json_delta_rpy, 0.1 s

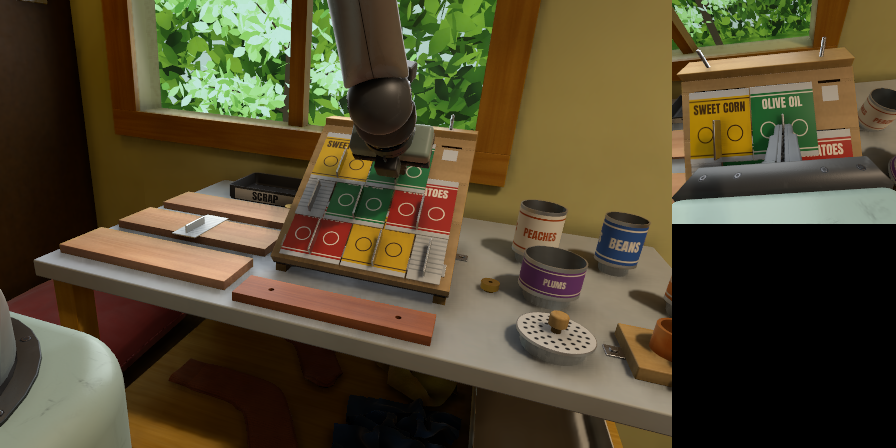R 680 -138 165, 86 0 -52, 0 -100 0, 2. Base. Camera -46 -257 326, 90 27 -34, 31 -95 6

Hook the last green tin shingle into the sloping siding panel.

{"arm": {"grip": 0.18}}
